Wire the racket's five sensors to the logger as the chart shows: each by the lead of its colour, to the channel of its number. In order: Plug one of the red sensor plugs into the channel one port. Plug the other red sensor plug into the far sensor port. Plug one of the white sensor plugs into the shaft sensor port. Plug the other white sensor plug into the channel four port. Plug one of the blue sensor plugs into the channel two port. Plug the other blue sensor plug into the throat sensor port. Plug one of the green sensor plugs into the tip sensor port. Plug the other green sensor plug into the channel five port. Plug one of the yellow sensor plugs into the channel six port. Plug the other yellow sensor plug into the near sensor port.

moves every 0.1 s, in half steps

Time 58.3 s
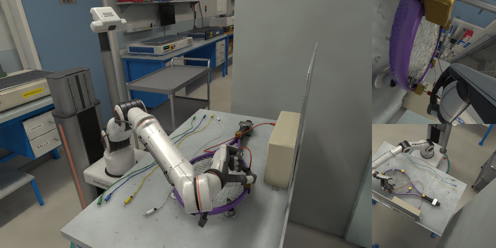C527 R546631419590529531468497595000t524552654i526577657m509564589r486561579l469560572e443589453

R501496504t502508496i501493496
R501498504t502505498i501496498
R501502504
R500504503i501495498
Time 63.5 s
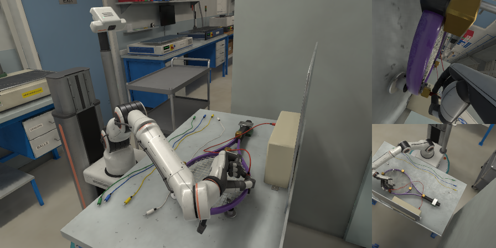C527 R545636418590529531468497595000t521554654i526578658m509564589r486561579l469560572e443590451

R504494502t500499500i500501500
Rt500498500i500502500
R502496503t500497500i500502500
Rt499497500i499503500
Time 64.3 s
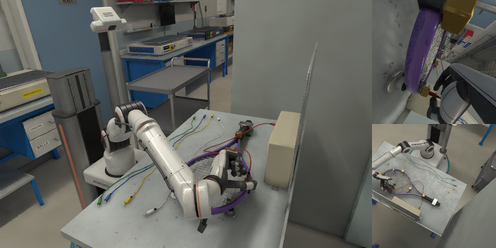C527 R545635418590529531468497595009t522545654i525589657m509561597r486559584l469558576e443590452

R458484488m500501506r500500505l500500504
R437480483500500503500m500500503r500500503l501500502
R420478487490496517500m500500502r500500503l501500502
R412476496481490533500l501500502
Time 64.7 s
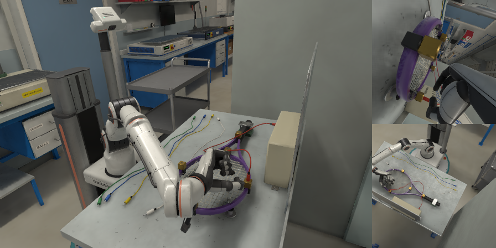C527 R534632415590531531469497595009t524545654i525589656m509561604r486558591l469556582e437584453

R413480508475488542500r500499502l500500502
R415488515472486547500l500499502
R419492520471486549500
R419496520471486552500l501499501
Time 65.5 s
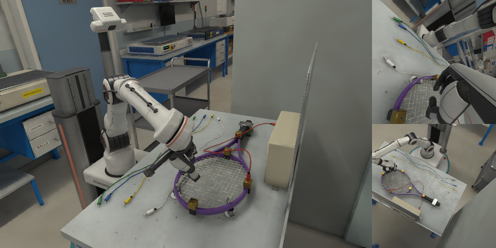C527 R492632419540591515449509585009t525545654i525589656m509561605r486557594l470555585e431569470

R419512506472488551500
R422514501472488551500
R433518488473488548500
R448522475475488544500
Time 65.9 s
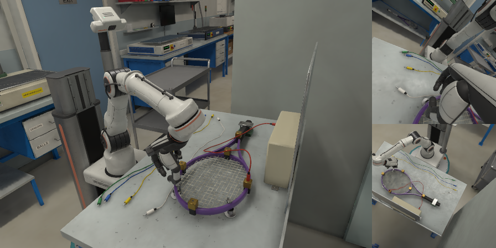C527 R474636417506600496439506579009t525545654i525589656m509561605r486557594l470555585e430565477

R473530468479490539500
R494534467482492534500
R497538475485494528500
R494536485488496518500
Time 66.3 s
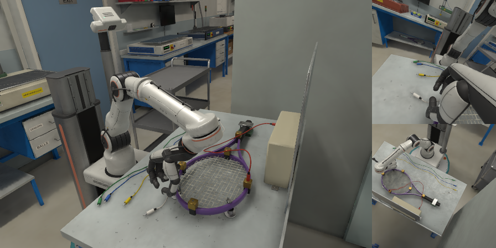C527 R470642410484597484433501574009t525545654i525589656m509561605r486557594l470555585e437569475

R491526491492498510500
R494516495
hold
hold
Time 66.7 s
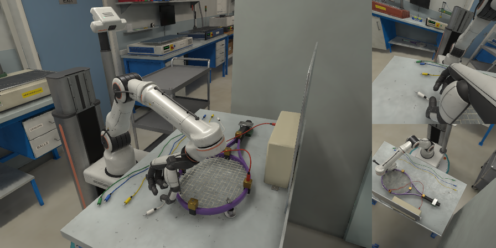C527 R468647408477595479432500574009t525545654i525589656m509561605r486557594l470555585e439570474

hold
hold
R493502497500502500500
R487506492500506500500
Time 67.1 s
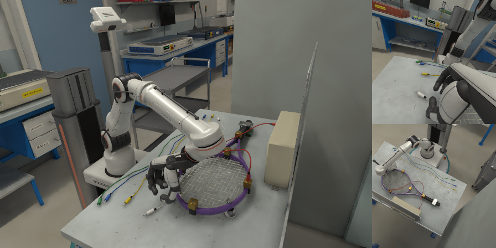C527 R468647408477595479433500574009t525545654i525589656m509561605r486557594l470555585e438570474

R480514485500510500500
R475522481500514500500
R476530483500512500500
R482532488500508500500
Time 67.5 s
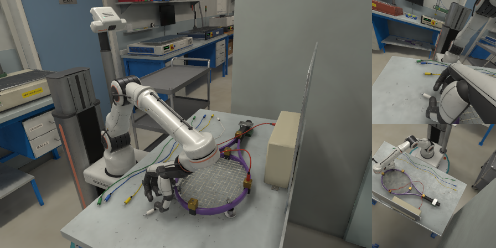C527 R463652404475595482440499580009t525545654i525589656m509561605r486557594l470555585e438572470

R489528495499504498500
R497522500t500502500i500497500
R498514501t500505500i500495500
R498508501500500500500
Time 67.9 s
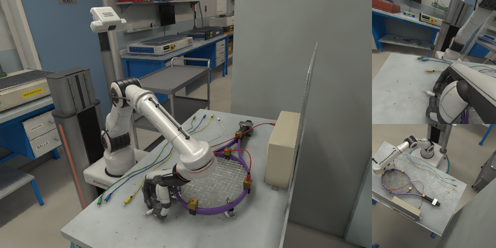C527 R462658403475595482441500581006t525547654i525586657m509561605r486557594l470555585e438573469

R498502501i501495500
Rt500502500i501495500
hold
Rt499503500i500496500
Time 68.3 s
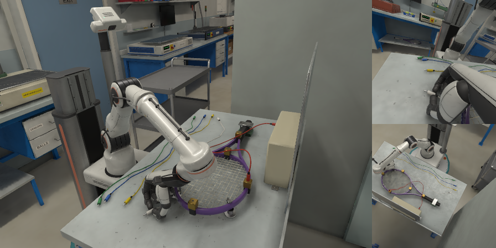C527 R462658403475595482441500581000t525551654i526581656m509561605r486557594l470555585e438573469

R498502501t499500500i500499500
Rt500504498i500495497m500500497r500501497l500501497
Rt501508496i502491495m500499495r500500496l501500496
Rt501510496i502490495r500500496l501501496
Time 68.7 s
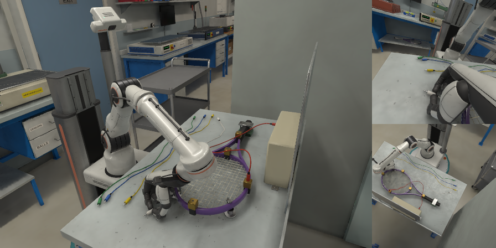C527 R462658403475595482441500581000t525552653i526579655m509561602r486557591l470556582e438573469

Rt501510496m500500495r500500496l501501496
Rt501508497i501492497m500500495r500500496l501501496
Rm500500496r500501496l500501497
Rm500500496r500501496l500501497
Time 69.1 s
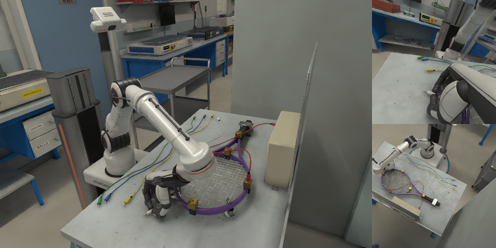C527 R462658403475595482441500581000t525552653i526578656m509561596r486557586l470557577e438573469

hold
R500492503t501509497i502491496m500501497r499501497l500501497
R498480504t501510496i502490495m500501497r499501497
R496462512502500496500t501510496i501491495m500501497l500501498
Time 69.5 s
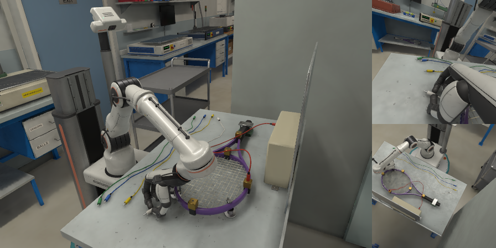C527 R462656403475595482441500581000t525552654i527578656m509562592r486558582l469558574e438572469

R496450525505500489500t500506497i500494497m500502498r500502498l500501498
R494446551506500481500t501506498i501495498m500502498r500502498
R493450578509500474500t501507497i501494497
R492456593512500472500t501508497i501492496r499502499
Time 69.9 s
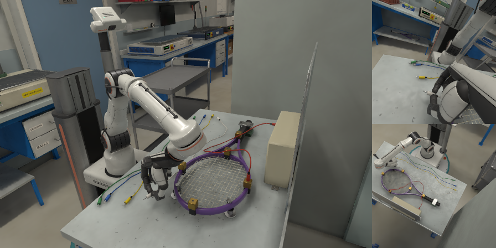C527 R462646414488598486441504581000t525552654i526578657m509564589r486560580l469559572e429564479

R492462601515500470500t501510496i501491495
R495466601514502468500t502511495i502490494
R499468603514502468500t502512495i502489494
R503468603514502468500
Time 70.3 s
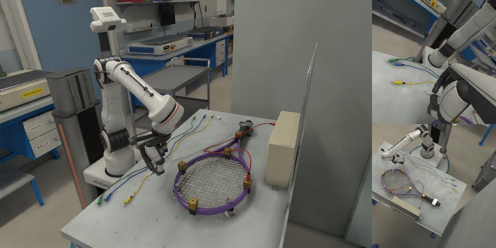C527 R462639433509599494443510582000t524553654i526578656m509564589r485561580l469559572e415556496

R510470601515504470500
R517470598515504470500
R528470595514506468500
R540470589514506468500
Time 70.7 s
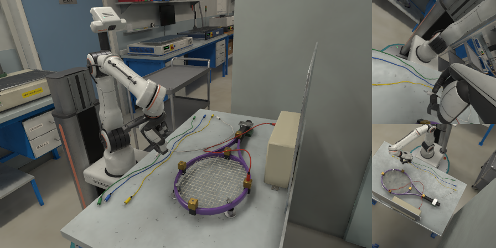C527 R468631458535594502450517585000t525553654i526578656m509564589r485561580l469559572e403554513

R551470584514506468500
R562470574515508470500
R571470567515510470500
R580474559514510468500
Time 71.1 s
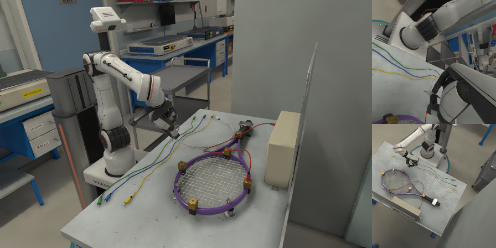C527 R480625473552585507458519589000t525553654i526578656m509564589r485561580l469559572e396555520

R586476552513510466500
R588480546514512468500
R591480543514512468500
R593484542513514469500
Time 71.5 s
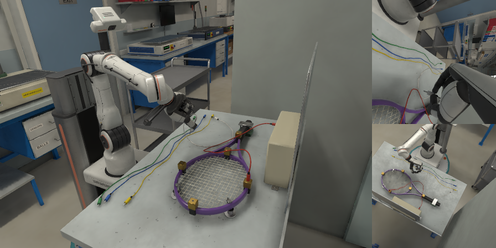C527 R503619486572569509471518594000t525553654i526578656m509564589r485561580l469559572e394555520

R592486541513516469500
R595488541513516469500
R595488538514516471500
R595490538512516472500
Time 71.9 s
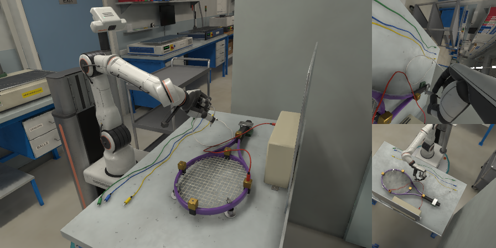C527 R524616495585553505486513598000t525553654i526578656m509564589r485561580l469559572e394555518

R594494537513516474500
R590498535514516475500
R583504532511516478500
R568514528509514481500
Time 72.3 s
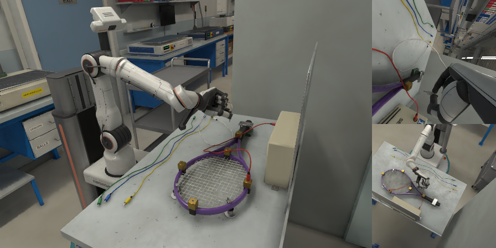C527 R545615502592539498500506600000t525553654i526578656m509564589r485561580l469559572e398554514

R554522521509512484500
R531530510506508488500
R513536505504504492500
R502528503
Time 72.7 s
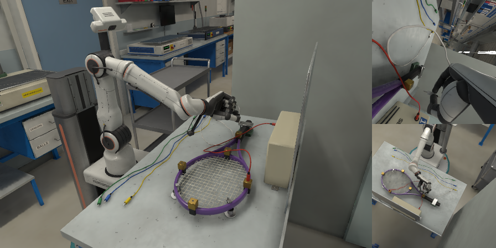C527 R553621505594532494507501600000t525553654i526578656m509564589r485561580l469559572e404554511

R498518501500502497500t501508496i502492496r500500499
R499506498t500505498i501494498
Rt500503499i500496499
Ri500496498m500499502r500499502l501499502
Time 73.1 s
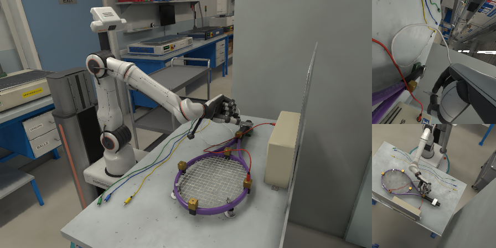C527 R553623505595531493508500600000t524552655i526578657m509564589r485561579l469559572e404554511

Rt501504498i501495498m500499504r500499503l501499503
hold
hold
Rm500500502r500499501l501499502
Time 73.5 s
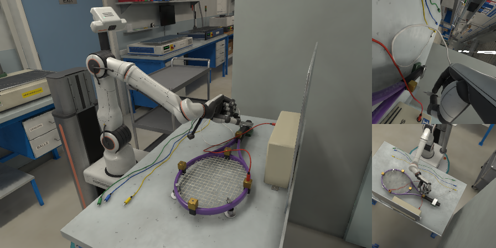C527 R553623505595531493507500600000t524552655i526578657m509563593r486560582l469558575e404554511

hold
hold
hold
R497502500502500499500
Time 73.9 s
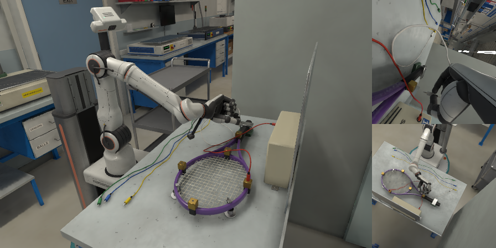C527 R553623505595531493507500600000t524552655i526578657m509563594r486559584l470557576e404554511

R497506500504500499500
R499514498504500499500
R499518498504500499500
R498522497506500498500
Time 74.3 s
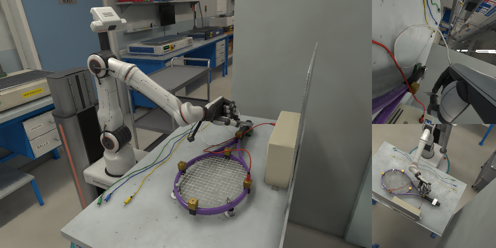C527 R553626505595531494507498600000t524552655i526578657m509563594r486559584l470557576e406554510

R498522497506500498500
R499520498
R498516501
R498514501
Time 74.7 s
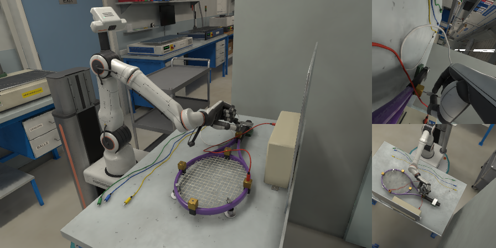C527 R553631505595530495507495600000t524552655i526578657m509563594r486559584l470557576e409554509

R499510498
R499508498
hold
R497506500m500500501r500500501
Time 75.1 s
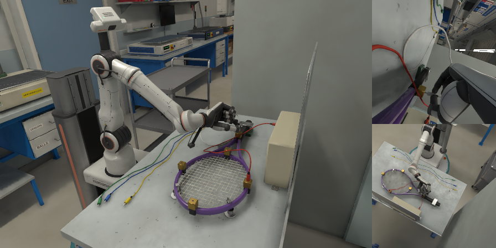C527 R553632505595530495507495600000t523552655i526578657m509563594r486559584l470557576e410554508

Rt502505498i501495497l500500501
Rt502506498i501494497
Rt502507497
Ri501493496l501500500
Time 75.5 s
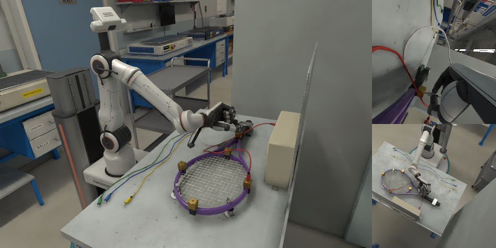C527 R553632505595530495507495600000t523552655i526578657m509563595r486559585l469557577e410554508

Rt502508497
Ri502492496m500500499r500500499l501500499
R499508498t503509496
R499510498i502491496m500500498r500501498l500501498
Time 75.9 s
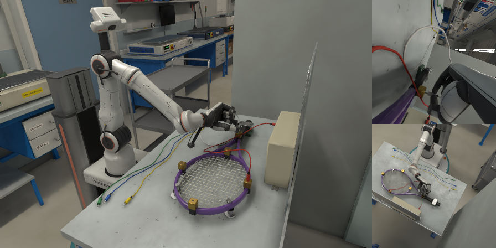C527 R553632505595530495507495600000t523552655i527578657m510563594r486559584l469557576e410554508

Rt502510495i501490495
hold
Rt503511495i502490494m500501498r500501498l501501499
R500504500
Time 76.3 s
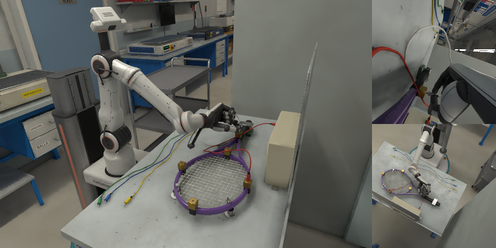C527 R553633505595530495507495600000t523552655i526577657m510563592r486560582l469558575e410554508

R500502500t503512495i502489494m500501498r499501498l500501498
R500498500
R500492500
hold
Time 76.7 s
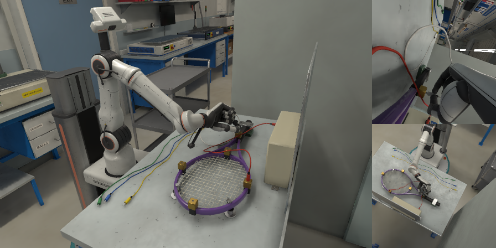C527 R553633505595531495507495600000t523552655i526577657m510564590r485561580l469559573e410554508

Ri502489494m500500499r500500499
R497494500
hold
hold
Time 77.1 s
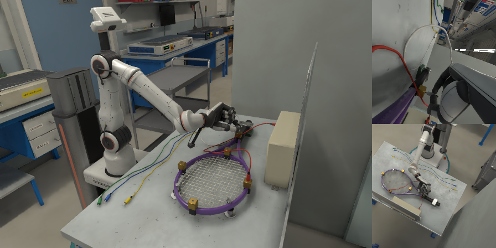C527 R553632505595530495507495600000t524552655i526577657m510564590r485561580l469559573e410554508

R499500498t503515493i503487493
R498506497t503518490i504484490
R498510497t503519490i503483490
R499512498t503517491i503484491
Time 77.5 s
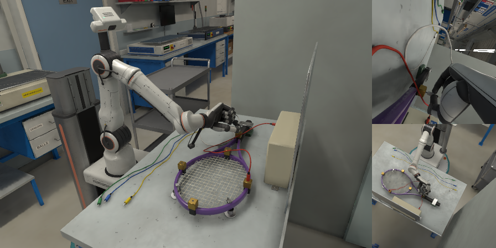C527 R553632504595530495507495600000t524553655i526577657m510564589r485561580l469559573e411554508

R499514498t504519490i504483489
R498518497t503518490i501482489
R498520497
R497518500t506518491
